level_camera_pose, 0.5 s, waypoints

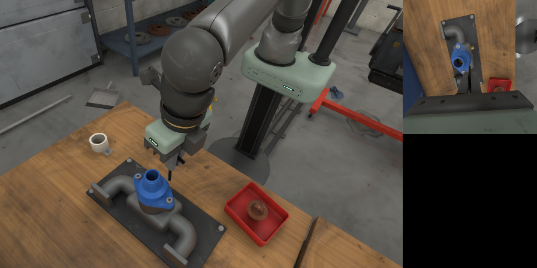R -13 377 275, -9 100 3, 65 3 76, 5. Base. Camera 583, 8 73 68, 99 -11 0
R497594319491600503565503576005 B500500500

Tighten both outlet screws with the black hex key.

R497596309492600503572504570000
